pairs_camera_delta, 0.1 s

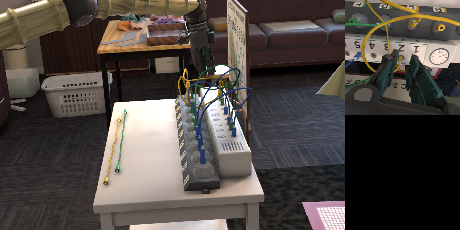R 123 -161 2017, 21 93 29, 20 -33 92, 25. Base. Camera 1515, -6 -94 -33

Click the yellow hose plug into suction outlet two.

position x=+2 y=+19 z=+6 rotation rx=+0.2 ry=+0.1 rz=-0.5 | base forward=+0 left=+0 turn_left=+0.0
